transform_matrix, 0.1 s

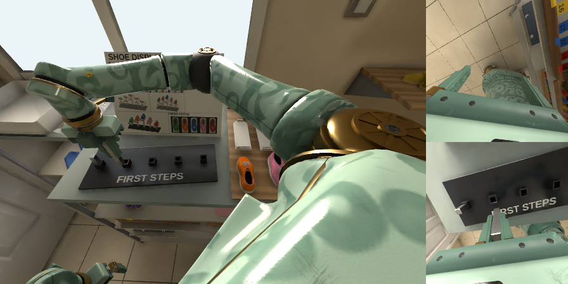R 546 -83 928, 0 -1 -100, -72 -69 1, 14. L 377 167 660, 0 0 -100, 0 -100 0, 110. Base. Head -50 49. Camera 147 -59 1298, 42 -50 -76, -76 -65 0
right matrix: 0.691 -0.723 -0.004 0.546 -0.723 -0.691 -0.008 -0.083 0.003 0.008 -1.000 0.928; gripper: 0.014
left matrix: 1.000 0.000 -0.001 0.377 0.000 -1.000 0.000 0.167 -0.001 0.000 -1.000 0.660; gripper: 0.110
base: 0.000 0.000 0.000
head: -0.866 0.857

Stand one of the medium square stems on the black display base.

right matrix: 0.692 -0.722 0.004 0.550 -0.722 -0.692 -0.005 -0.079 0.007 0.000 -1.000 0.919; gripper: 0.000
left matrix: 1.000 0.000 0.000 0.377 0.000 -1.000 0.000 0.166 0.000 0.000 -1.000 0.660
